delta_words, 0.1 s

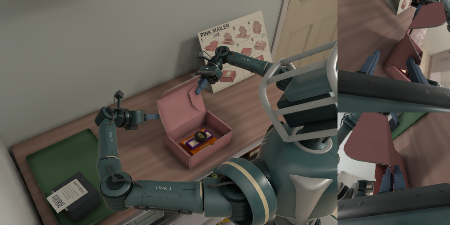R 112 856 1064, -57 39 -73, -56 46 69, 5. L -78 860 913, 65 51 57, 76 -46 -46, 62. Base. Camera 1021, 0 68 74, 100 0 0

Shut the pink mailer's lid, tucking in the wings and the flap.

R left 1 away 1 tipaway 1 close 5 L right 23 up 1 away 16 tipaway 1 cw 4 tipright 2 close 12 B500500500
